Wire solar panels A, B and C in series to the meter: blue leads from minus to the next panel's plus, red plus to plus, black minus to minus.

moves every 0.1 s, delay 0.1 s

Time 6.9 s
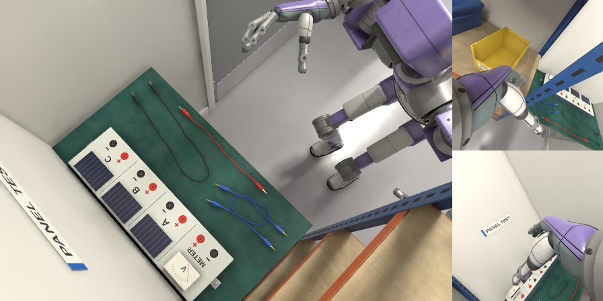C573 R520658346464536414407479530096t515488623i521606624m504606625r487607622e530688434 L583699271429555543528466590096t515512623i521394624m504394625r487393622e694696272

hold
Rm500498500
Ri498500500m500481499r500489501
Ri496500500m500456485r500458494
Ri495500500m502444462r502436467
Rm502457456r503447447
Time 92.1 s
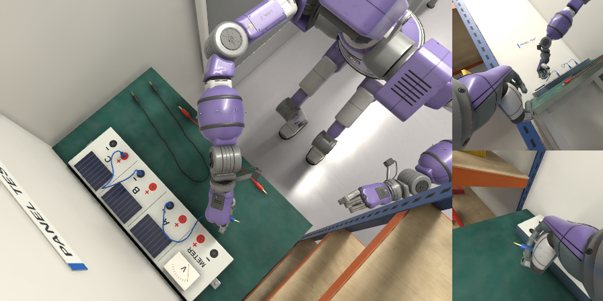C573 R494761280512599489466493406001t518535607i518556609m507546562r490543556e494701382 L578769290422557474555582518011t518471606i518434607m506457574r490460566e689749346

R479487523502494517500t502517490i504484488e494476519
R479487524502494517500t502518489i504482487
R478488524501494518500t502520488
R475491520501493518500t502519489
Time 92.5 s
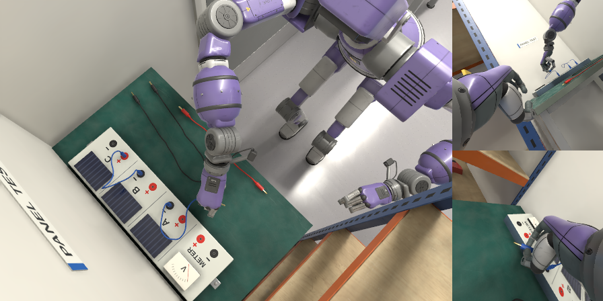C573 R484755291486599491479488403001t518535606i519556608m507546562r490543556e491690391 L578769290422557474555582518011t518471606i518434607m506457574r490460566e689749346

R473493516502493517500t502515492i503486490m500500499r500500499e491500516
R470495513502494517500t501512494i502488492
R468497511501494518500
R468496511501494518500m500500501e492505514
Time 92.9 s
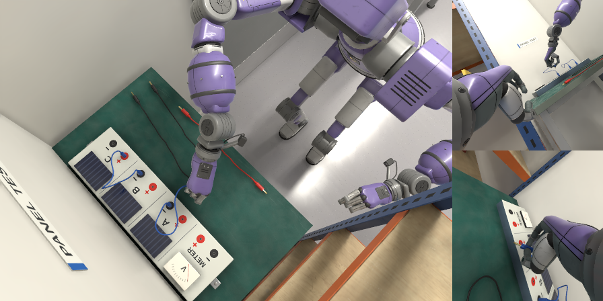C573 R471752299461592490492486401000t518535606i519556609m507546562r490543555e487689399 L578769290422557474555582518011t518471606i518434607m506457574r490460566e689749346

R469496511502494518500e491508516
R467497512502494518500e492507514
R467498511501493518500e493506513
R468498511501493518500e494505512
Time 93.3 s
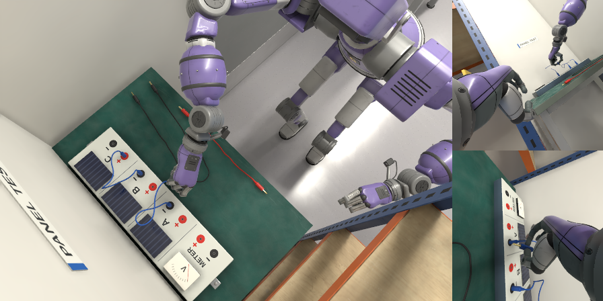C573 R456749304439578488505488401001t518535607i522556609m507546563r490543555e484691405 L578769290422557474555582518011t518471606i518434607m506457574r490460566e689749346

R468499509501494518500t503514492i500486490r500500501
R472505499501494517500t503513493i500487491
R477513490501494516500t503514492
R486520489501496513500i503487492
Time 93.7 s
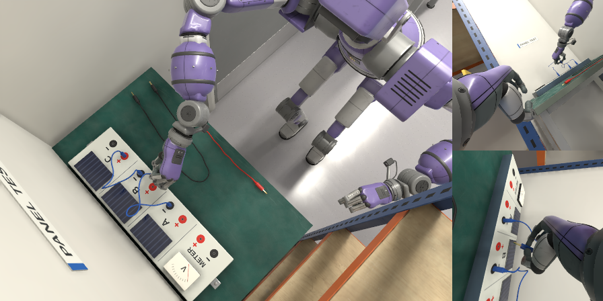C573 R442749306422559482518493402001t518535606i518556608m507546563r490543555e482695408 L578769291422557474555582518011t518471606i518434607m506457574r490460566e689749346

R493523494500497508500t502516491i503485490
R497517498500498504500t502517490i504484489
R499510500
hold
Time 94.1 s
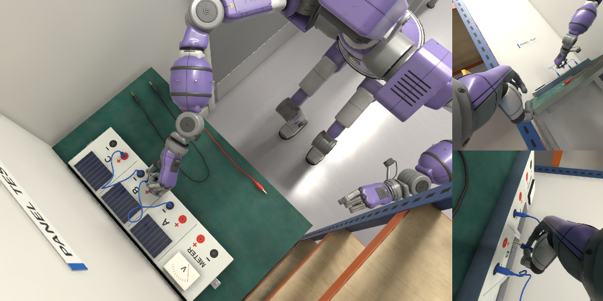C573 R437757303415549478523497403000t519535606i519556608m507546563r490543556e481705406 L578769290423558474555582518011t518471606i518434607m506457574r490460566e689749346

hold
R500500500
hold
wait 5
R500501500500500502500
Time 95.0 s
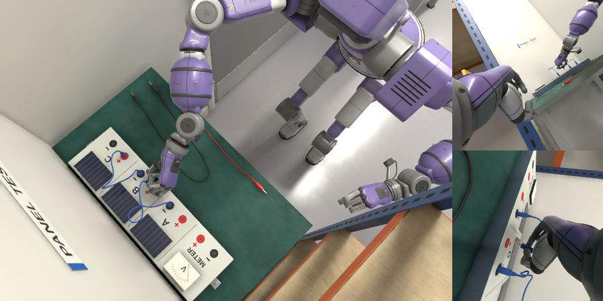C573 R437758303415548478523497403000t519535606i519556608m507546563r490543556e481706405 L578769290422557474555582518011t518471606i518434607m506457574r490460566e689749346

R499502499501500504500
R499503499502500506500
R499504499502500507500
R499504499502500506500
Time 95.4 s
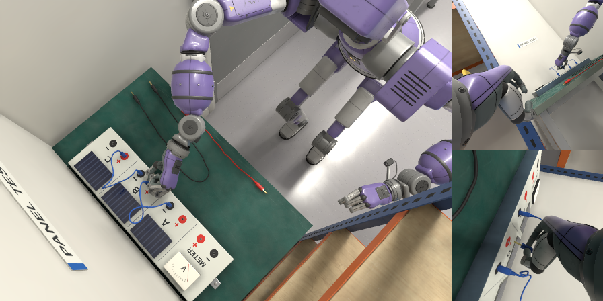C573 R437759303412543479523501403000t519535606i519556608m507546563r490543556e481707405 L578769290422557474555582518011t518471606i518434607m506457574r490460566e689749346

R499504499502500506500
R499504500502500505500
R500505500501500503500
R500505500e501501497
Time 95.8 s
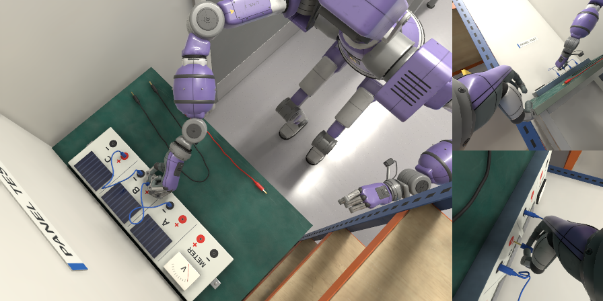C573 R436760303409536480523505403000t519535606i519556608m507546563r490543556e481709403 L578769290422557474555582518011t518471606i518434607m506457574r490460566e689749346

R500505500
R500504500
R502505501
R502504501
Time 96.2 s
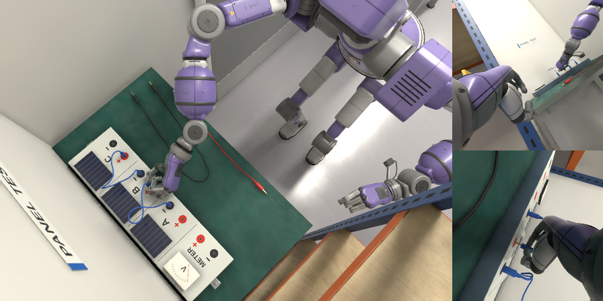C573 R437762303409536480523505403000t519535606i519556608m507546563r490543556e481710402 L578769290422557474555582518011t518471606i518434607m506457574r490460566e689749346

R502505500
R502506500501500500500t502519489i505481486
R502507500t502521487i505479484
R501507501t503523485i506477482
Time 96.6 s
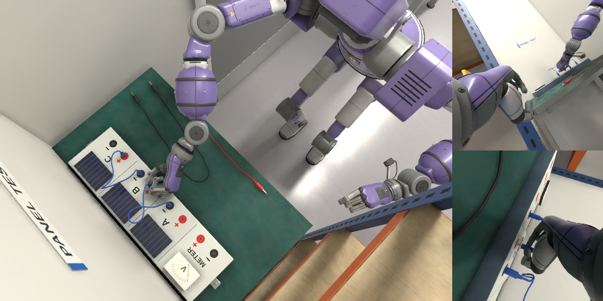C573 R437763303409536480523506403000t518535606i518556609m507546563r490543556e481711402 L578769290422557474555582518011t518471606i518434607m506457574r490460566e689749346

Rt504524484i506477480
hold
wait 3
R501505501
R501508501
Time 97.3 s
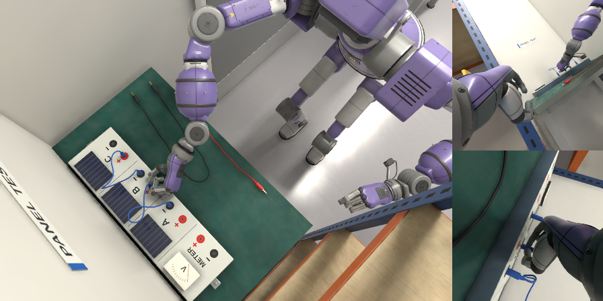C573 R437764303409536480523506403000t518536606i518556609m507546563r490543556e481711402 L578769290422557474555582518011t518471606i518434607m506457574r490460566e689749346

R500511501
R500514501
R501516502
R501518502
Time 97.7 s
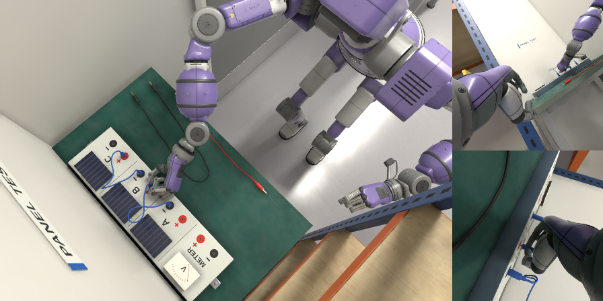C573 R437765303408535480523505403000t517536606i518556609m507546563r490543556e482713402 L578769291422557474555582518011t518471606i518434607m506457574r490460566e689749346

R501517502t505524483i506476481
hold
hold
R500508501
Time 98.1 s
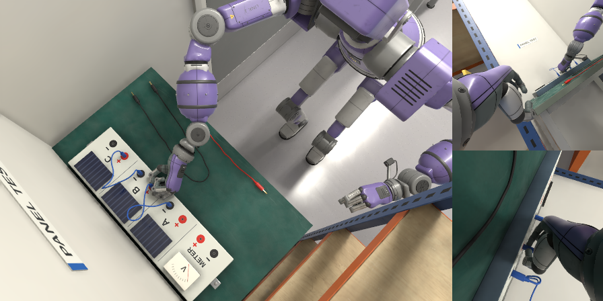C573 R437767303408535480523505403000t515536606i518556609m507546563r490543556e481714402 L578769291422557474555582518011t518471606i518434607m506457574r490460566e689749346

R500504500
R500501500
R500498499
hold
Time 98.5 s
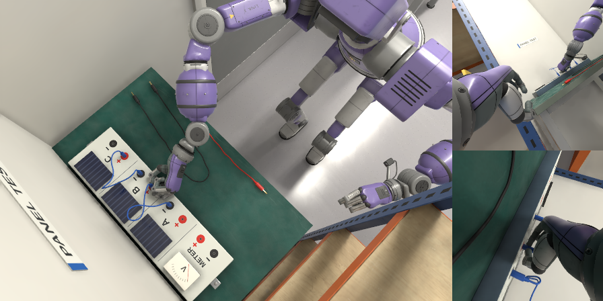C573 R437767303409536480523506403000t516536606i518556609m507546563r490543556e481714402 L578769290422557474555582518011t518471606i518434607m506457574r490460566e689749346

hold
R500498500
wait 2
Rt502513492i503486491
Rt499500500i500499500
Rt500499500i500501500
Rt500499500i500502500
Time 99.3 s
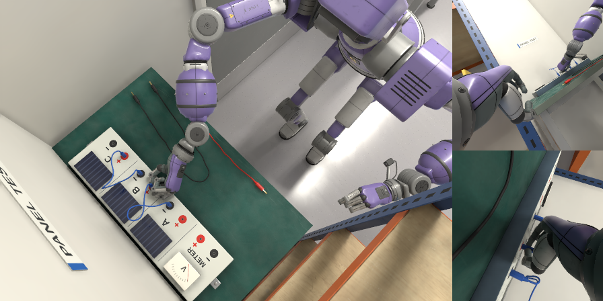C573 R437766303409536480523506403001t517535606i519556609m507546563r490543556e481713402 L578769290422557474555582518011t518471606i518434607m506457574r490460566e689749346

R499499500t500498500i500502500
Rt499497500i499503500
Rt499495500i499506499m500499504r500498504
Rm500498507r500497506
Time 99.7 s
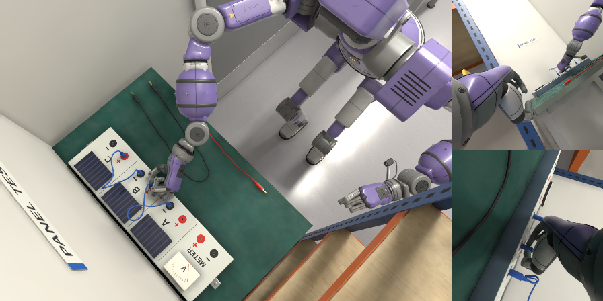C573 R437766303409536480523506403005t517532607i518559609m507546563r490543556e481713402 L578769290422557474555582518011t518471606i518434607m506457574r490460566e689749346

Rt501499500i500502499m500498507r500497507
Rt501502500m499499507r500499506
R505499501t501500500i500502500r500500504
R513495503500500499500m500500504r500500503e499492502
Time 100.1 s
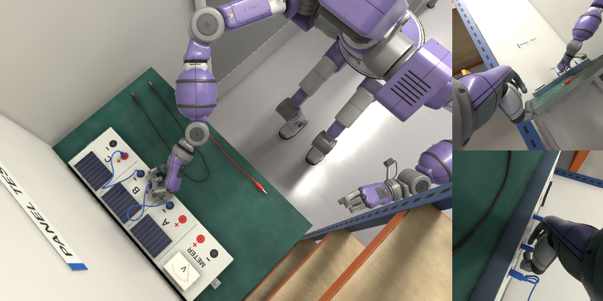C573 R437766303409536481523506403008t517530607i518563608m507543570r490540563e481713402 L578769290422557474555582518011t518471606i518434607m506457574r490460566e689749346

R521488505499502496500e499485504
R526482506497504492500e499482505
R527479505496506488500
R526479505496507486500
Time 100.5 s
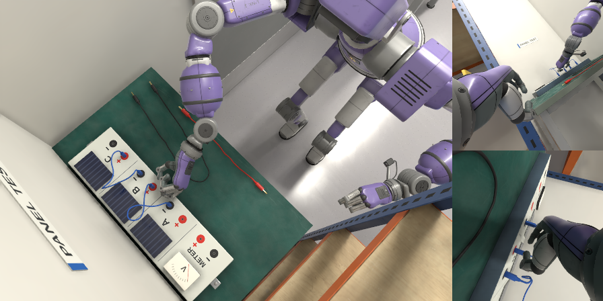C573 R446761305411541482521503402010t518529607i518565608m507543574r490540566e481707404 L578769290422557474555582518011t518471606i518434607m506457574r490460566e689749346

R523483504496507485500
R522491503495507484500
R522496502495508484500
R521499502495508484500
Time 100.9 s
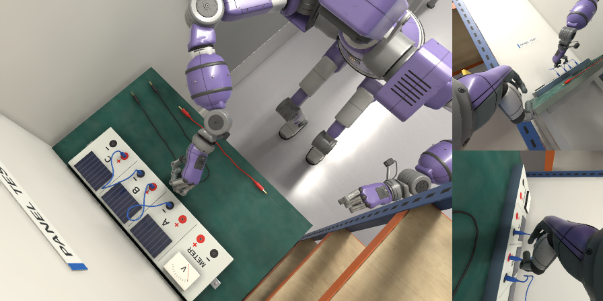C573 R457755307420559487510492401010t518529607i518565608m507543574r490540566e481702406 L578769290422557474555582518011t518471606i518434607m506457574r490460566e689749346

R521500502495507484500
R521500503495507484500e500498500
R521500503495507484500
R521500502495507485500
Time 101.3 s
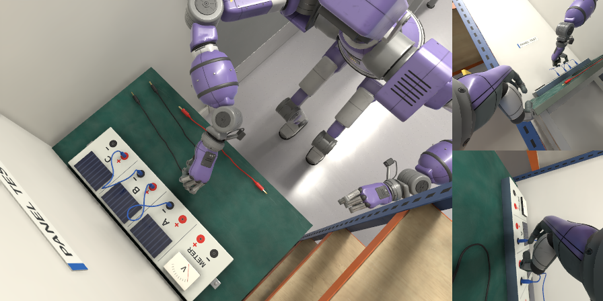C573 R467755308436576490495483401010t518529607i518565608m507543574r490540566e481702407 L578769290422557474555582518011t518471606i518434607m506457574r490460566e689749346

R521501503496507485500
R521500503496507484500
R521501503495507484500
R520502503495508484500
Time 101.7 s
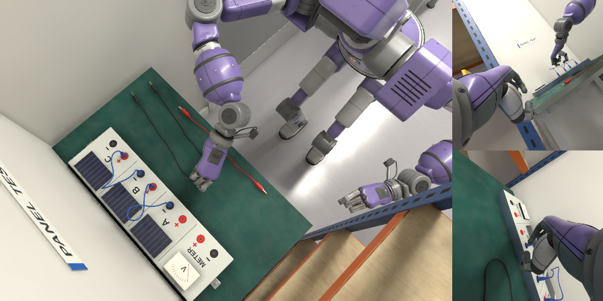C573 R477756309454588490480479404010t518529607i518565608m507543574r490540566e480703407 L578769290422557474555582518011t518471606i518434607m506457574r490460566e689749346

R520502503495507485500
R521503503495507484500e499503502
R520504503495507484500e499505502
R520505503496507484500
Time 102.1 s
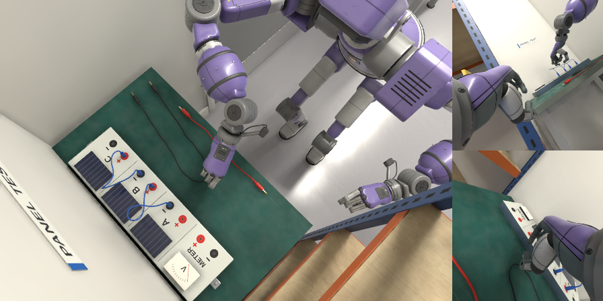C573 R487757310475596487465478409010t518529607i518565608m507543574r490540566e480705409 L578769290422557474555582518011t518471606i518434607m506457574r490460566e689749346

R520506503496507484500
R520506503495508484500
R521506504495508484500
R520506504495507484500
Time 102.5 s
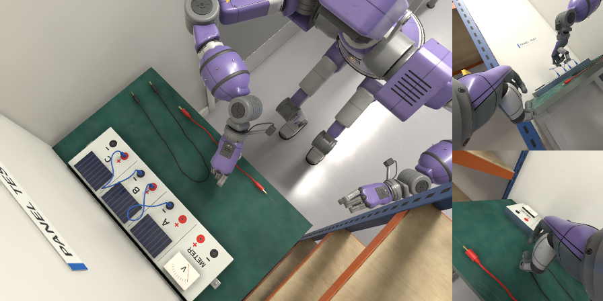C573 R497760311496598481450482415010t518529607i518565608m507543574r490540566e479710410 L578769290422557474555582518011t518471606i518434607m506457574r490460566e689749346

R520505503495507485500
R520505503495507485500e499510504
R520508503495507484500
R519511503495507484500
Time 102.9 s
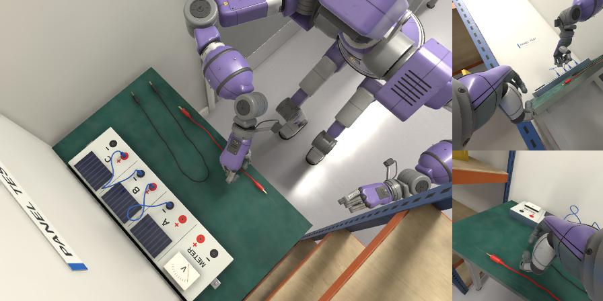C573 R506762312517595473437489423010t518529607i518565608m507543574r490540566e478715412 L578769290422557474555582518011t518471606i518434607m506457574r490460566e689749346

R514515501496506487500
R509519499497505490500
R505517497498503492500
R502512498498502495500
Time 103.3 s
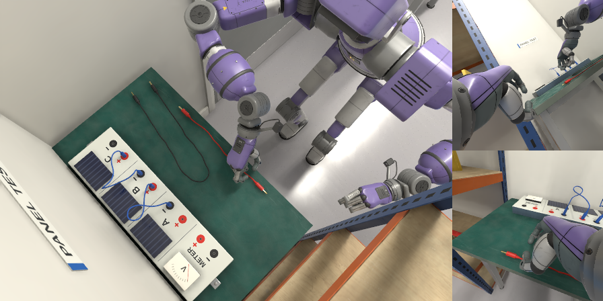C573 R513768312532588465429498430010t518529607i518565608m507543574r490540566e479724413 L578769290422557474555582518011t518471606i518434607m506457574r490460566e689749346

R500506499
hold
hold
hold
R504503497
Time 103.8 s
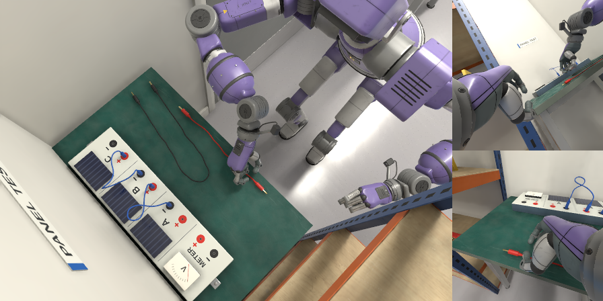C573 R514771311535586462428500431010t518529607i518565608m507543574r490540566e479727414 L578769290422557474555582518011t518471606i518434607m506457574r490460566e689749346

R509507493
R512511489e505505484
R514514487
R511515490
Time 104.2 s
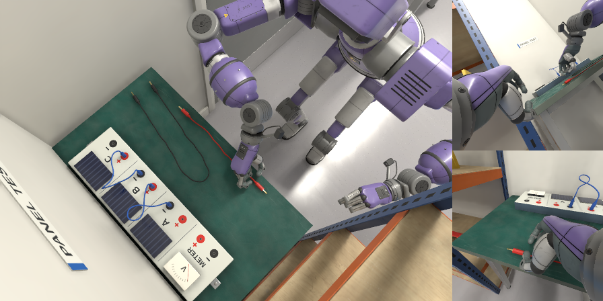C573 R517774309535586463428500431010t518529607i518565608m507543574r490540566e480729410 L578769290423557474555582518011t518471606i518434607m506457574r490460566e689749346

R506516495
R502511498
R501507499
R500503500
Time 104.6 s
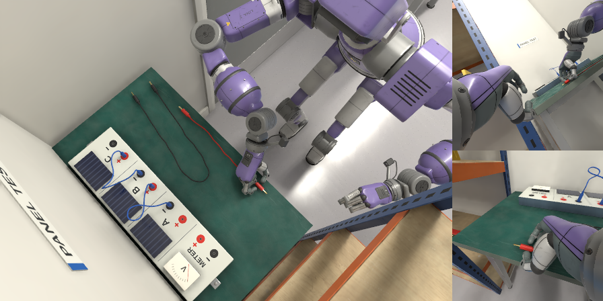C573 R520780306535586463428500431010t518529607i518565608m507543574r490540566e483733406 L578769290423557474555582518011t518471606i518434607m506457574r490460566e689749346

hold
hold
Rt499503500i500497500
Rt500505500i501495500
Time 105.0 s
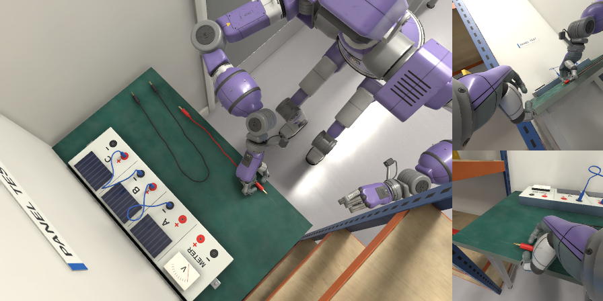C573 R520781306535586463428500431010t518529607i518565608m507543574r490540566e483733406 L578769290422557474555582518011t518471606i518434607m506457574r490460566e689749346

hold
Ri501495500
Ri500495500
Rt499501500i500495500
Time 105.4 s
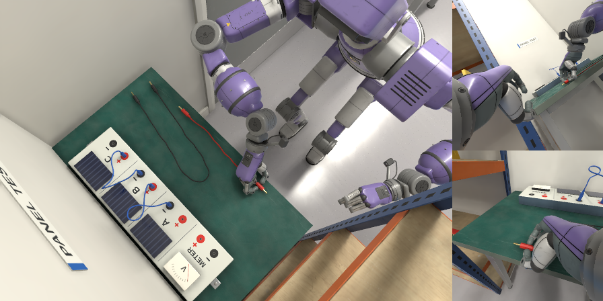C573 R520781306535586463428500431003t518534607i519560608m507543574r490540566e483733406 L578769290422557474555582518011t518471606i518434607m506457574r490460566e689749346

Rt500499500i500499500
Rt500502498i501496498m500500499r500500499
Rt500505497i501494496m500500497r500500497
Rt500508496i501491495
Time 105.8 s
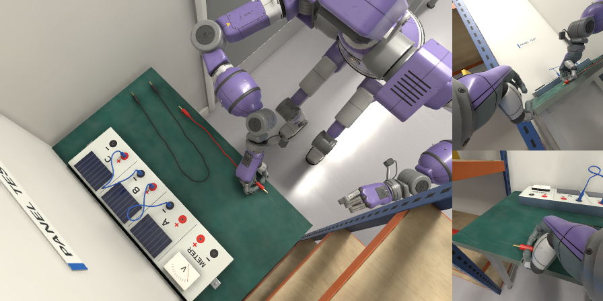C573 R520781306535586463428500431002t518533607i519558608m507543574r490540566e483733406 L578769290422557474555582518011t518471606i518434607m506457574r490460566e689749346

Rt500505498i501494497m500500497r500500497
Rt500503499i500497499m500500497r500500497
Rm500500497
Rm500500497r500500497
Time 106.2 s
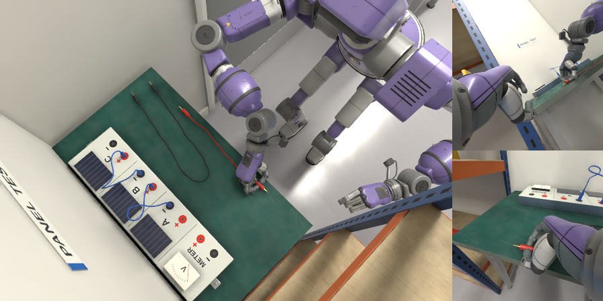C573 R520781306535586463428500431001t518534606i519556608m507543570r490540562e483733406 L578769290422557474555582518011t518471606i518434607m506457574r490460566e689749346

Ri501496498m500500497r500501498
hold
hold
Rm500501499r500501499
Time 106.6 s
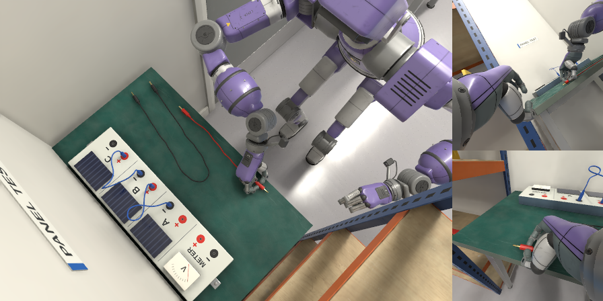C573 R520781306535586463428500431001t518534606i519557608m507543566r490541559e483733406 L578769290422557474555582518011t518471606i518434607m506457574r490460566e689749346

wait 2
R500499500t501506497i501493496
R500497500t501510495i502490494
R500494500t501511494i502489493m500500499r500501499
R500491500t501512494i502488494m500501498r500501498
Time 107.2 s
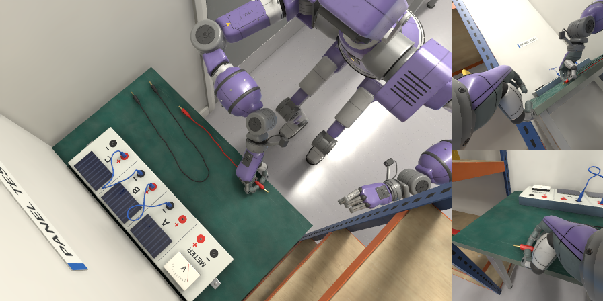C573 R520780306535586463428500431001t518534606i519556608m507544566r490542558e483733406 L578769290422557474555582518011t518471606i518434607m506457574r490460566e689749346

R500486500e498488499
R500482500m500501498
R500480500
R500481500
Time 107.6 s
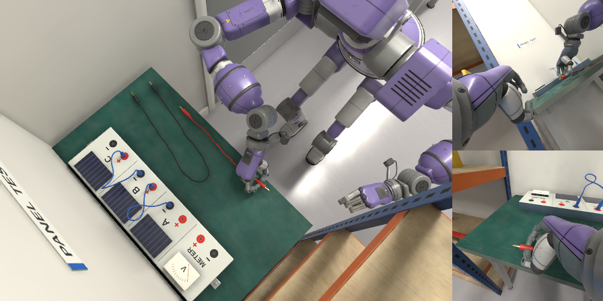C573 R520773306535586462428500431001t517534606i520556608m507545563r490543556e482729406 L578769290422557474555582518011t518471606i518434607m506457574r490460566e689749346

R500483499
R500488500
R500492500
R500495500
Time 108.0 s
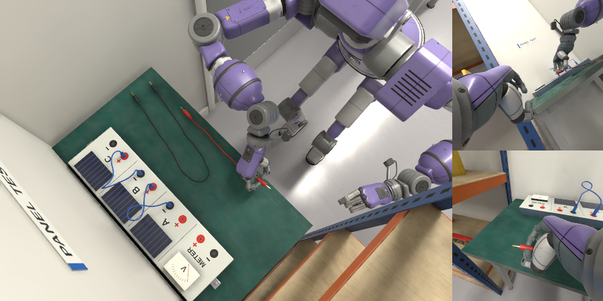C573 R520767306535586463428500431001t517534606i520556608m507545563r490543556e481726405 L578769290422557474555582518011t518471606i518434607m506457574r490460566e689749346

R500497500
R500499500
hold
hold
R496498499501498503500
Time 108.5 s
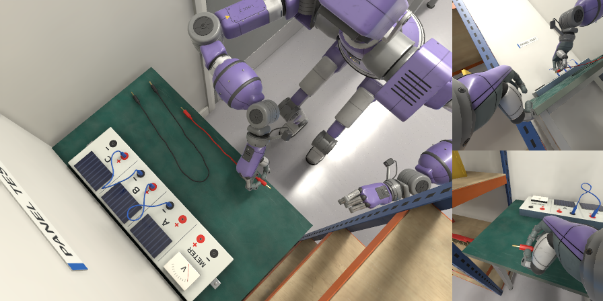C573 R520766306535586463428500431001t517534606i520556608m507545563r490543556e481725405 L578769290422557474555582518011t518471606i518434607m506457574r490460566e689749346

R491495498502497507500
R486492496503495511500
R483490495503494514500e500481495
R481489495504493515500e500479495
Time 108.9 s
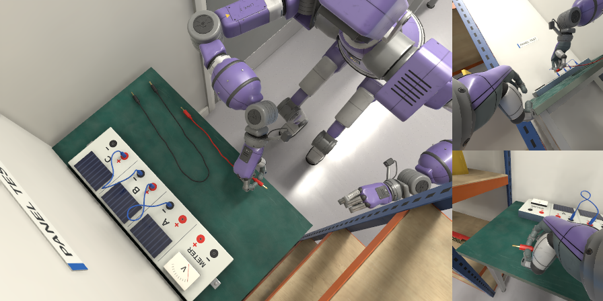C573 R516764305528590466431495428001t517534606i520556608m507545563r490543556e481721405 L578769290422557474555582518011t518471606i518434607m506457574r490460566e689749346

R479489495504493516500e501480495
R479489495504493517500t503512494
R479488495504493518500
R478488495504493517500t502514493i501487492
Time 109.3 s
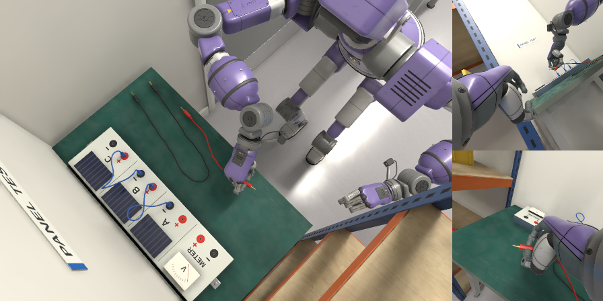C573 R507759303509596474442484420001t518534606i520556608m507545563r490543556e481713403 L578769290422557474555582518011t518471606i518434607m506457574r490460566e689749346

R478488495504493517500t502512493i501489492
R479489495504493517500
R480489495503493517500i501489493
R479490494503492517500e503485497
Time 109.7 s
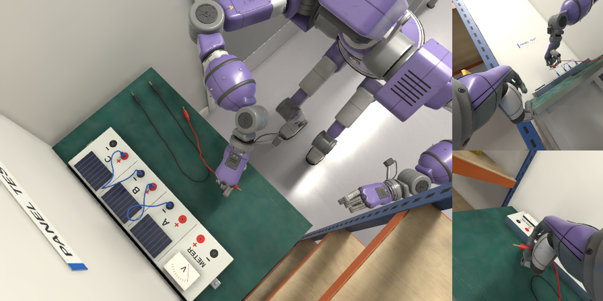C573 R496754301486597480456476413001t519534606i519556608m507545563r490543556e482707401 L578769290422557474555582518011t518471606i518434607m506457574r490460566e689749346

R479492493504492517500t501512494e504487495
R480493490504493518500i499488492e505491492
R481496486504493517500t502514493i498487491
R481498485504493517500t503516491i500485490
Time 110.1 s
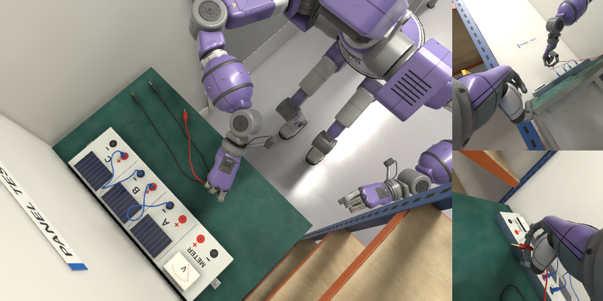C573 R486750298463591483474472408001t518535606i522555608m507545563r490543556e484702399 L578769290422557474555582518011t518471606i518434607m506457574r490460566e689749346

R481498485503493517500t502513493i502488493r500500499
R481498485503493517500t502516491i503486491
R481498485504492517500t501513493i502488493
R481499485504492517500t502516491i502485490e506496489
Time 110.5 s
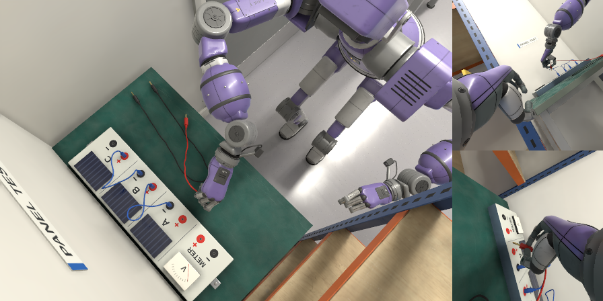C573 R477749291443580483491473404001t519535606i520556608m507545563r490543556e486701394 L578769290423557474555582518011t518471606i518434607m506457574r490460566e689749346

R481499485504493517500t502518489i503483488
R482499486503493517500t503520488i503481486
R482502485503493517500t502518490i503483489
R483508485504493517500t502520488i504482487
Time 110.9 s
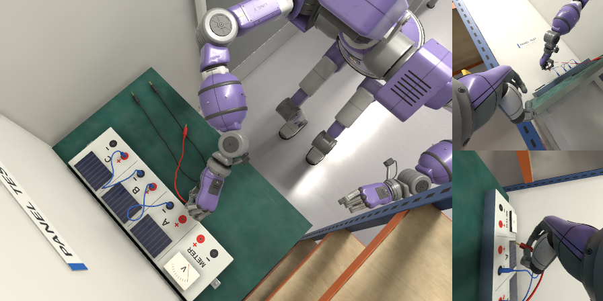C573 R468748285426564480508480402000t519535606i519555608m507545563r490543555e489701390 L578769290422557474555582518011t518471606i518434607m506457574r490460566e689749346

R485512486504493516500t502518490i504484489
R490519490503494512500t501515492i503486491m500500499
R495522495501496508500r500501500
R498518498t500511494i502489493
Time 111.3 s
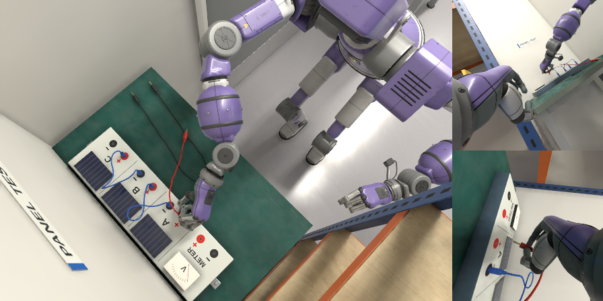C573 R461752279416548476521489403000t519535606i519555608m507545563r490543555e492706385 L578769290423557474555582518011t518471606i518434607m506457574r490460566e689749346

R499510500500499502500
R500504500
Rt502512494i498488492m500500501
hold
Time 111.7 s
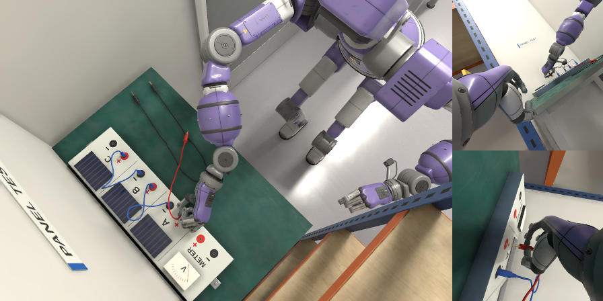C573 R460758278414544474524490403000t517535606i525555608m507545562r490544555e492711384 L578769290422557474555582518011t518471606i518434607m506457574r490460566e689749346

hold
Ri502489493
hold
hold
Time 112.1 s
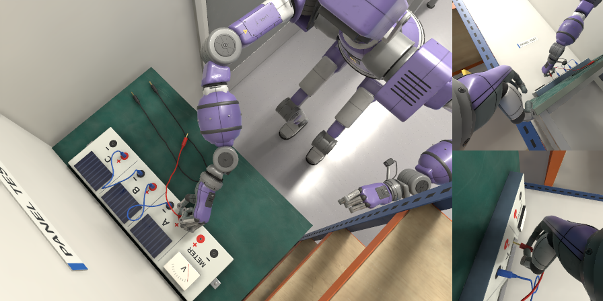C573 R460758278414544474524490403001t519535606i519555608m507545563r490544555e492711384 L578769290422557474555582518011t518471606i518434607m506457574r490460566e689749346

R499500500500500501500
R498502500500500504500e502500497
R498504500500500506500
R498504499500500506500
